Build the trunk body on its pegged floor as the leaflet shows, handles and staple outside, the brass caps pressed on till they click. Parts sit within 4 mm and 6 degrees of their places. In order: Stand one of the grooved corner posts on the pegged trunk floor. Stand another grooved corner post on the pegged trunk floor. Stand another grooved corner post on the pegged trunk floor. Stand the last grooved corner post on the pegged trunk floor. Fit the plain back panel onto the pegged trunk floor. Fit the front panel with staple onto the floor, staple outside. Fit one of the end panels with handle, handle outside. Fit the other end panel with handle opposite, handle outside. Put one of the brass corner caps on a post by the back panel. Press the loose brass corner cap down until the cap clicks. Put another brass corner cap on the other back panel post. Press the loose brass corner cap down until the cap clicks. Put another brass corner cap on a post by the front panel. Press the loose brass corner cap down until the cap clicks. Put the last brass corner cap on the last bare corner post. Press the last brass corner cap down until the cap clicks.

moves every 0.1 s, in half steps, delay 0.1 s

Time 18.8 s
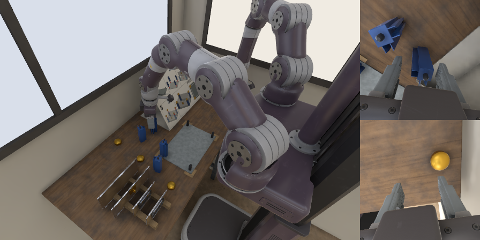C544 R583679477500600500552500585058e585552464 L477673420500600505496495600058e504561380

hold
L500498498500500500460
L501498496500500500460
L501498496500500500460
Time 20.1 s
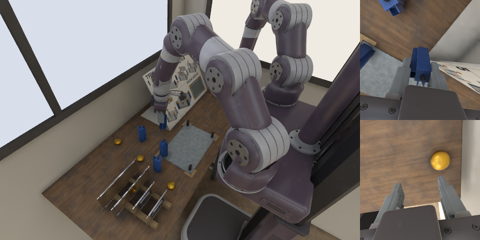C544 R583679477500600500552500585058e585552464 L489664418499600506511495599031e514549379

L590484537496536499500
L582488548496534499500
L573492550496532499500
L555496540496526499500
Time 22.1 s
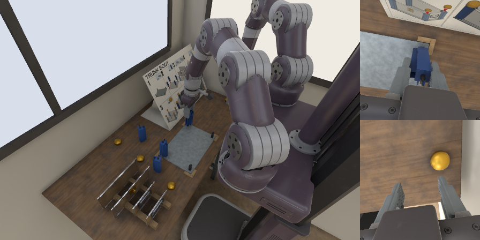C544 R583679477500600500552500585058e585552464 L521669432500600500552500586031e531555390

L500512498
L500506498
L501504496
L501502496
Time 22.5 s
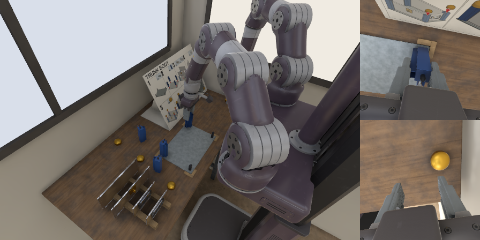C544 R583679477500600500552500585058e585552464 L521672432500600500552500586031e531558391

hold
hold
L500500498500500500526
L500498498
L500494498
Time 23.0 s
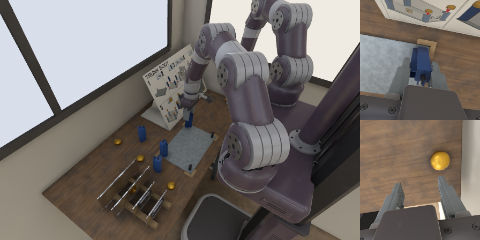C544 R583679477500600500552500585058e585552464 L521672432500600500552500586032e531558391

L501490496
L501476496
L497458495500502500500
L482444488500506498500
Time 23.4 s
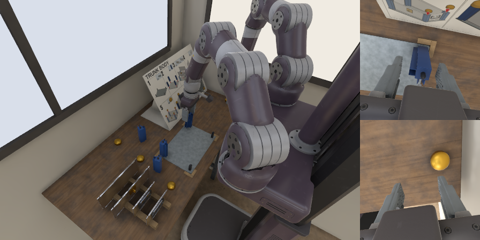C544 R583679477500600500552500585058e585552464 L521670432500600500552500586057e531556391

L462442478500510498500
L437460469500516500500
L418482461500520500500
L413496457500522500500
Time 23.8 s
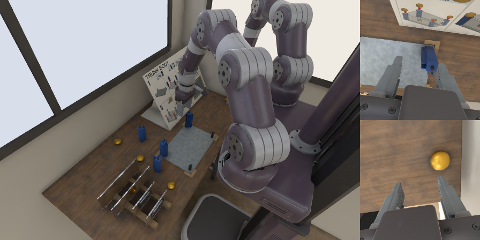C544 R583679477500600500552500585058e585552464 L513660428500600501558499582057e526548385

L411498455498522502500
L413498456498522502500
L413496456500522502500
L411496455500522502500
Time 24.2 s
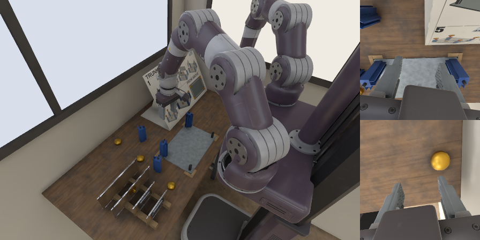C544 R583679477500600500552500585058e585552464 L494659420501600500570499571057e515548380

L411498457500522502500
L415500458500522502500
L424502462500520502500
L446510473500514502500
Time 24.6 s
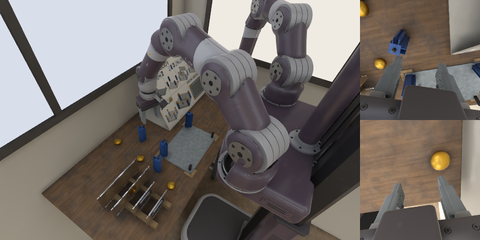C544 R583679477500600500552500585058e585552464 L477659412501600501580499560057e504549374

L467516483500508502500
L485512493
L497504495500502500500
hold
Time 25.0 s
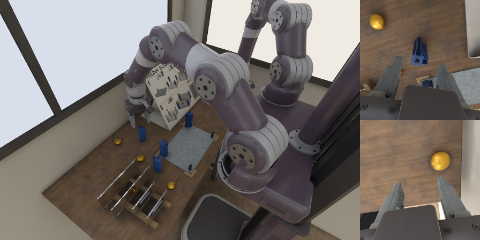C544 R583679477500600500552500585058e585552464 L466661407500600500585500552057e499553372

hold
L503512496500498502500
L505528495500496502500
L505540495
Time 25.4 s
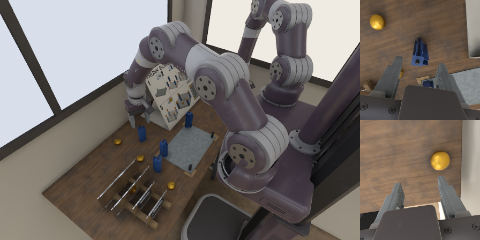C544 R583679477500600500552500585058e585552464 L466662407500600500585500552057e499554372

L502542498
L500534498
L500526498
L501514496
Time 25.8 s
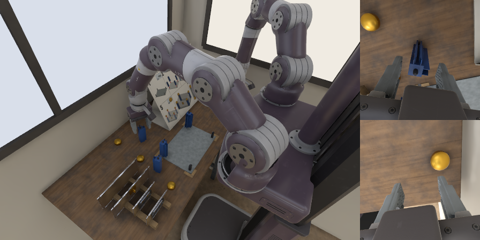C544 R583679477500600500552500585058e585552464 L467671407500600500585500553057e498560374

hold
hold
L502498498502500500460
L500498498502500500460
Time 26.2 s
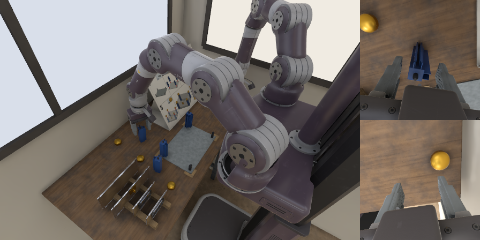C544 R583679477500600500552500585058e585552464 L467673407500600500585500553057e498561374

L501498496500500500460
L501498496500500500490
L502496498500498500490
L511482498500492500490
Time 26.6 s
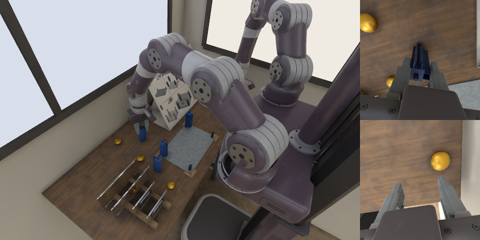C544 R583679477500600500552500585058e585552464 L467673407500600500584500554031e498561374

L520466500500486500500
L535468501500478500500
L547478501500468500500
L550486504500464500500
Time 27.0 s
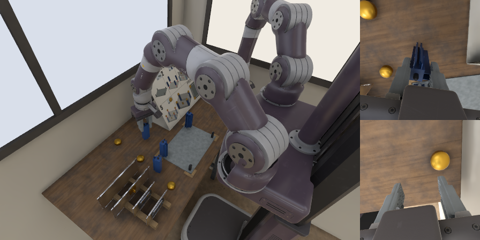C544 R583679477500600500552500585058e585552464 L472668407499600500577501564031e501556374

L553488503500464498500
L553490503502464498500
L555492503500464498500
L555492503500462498500
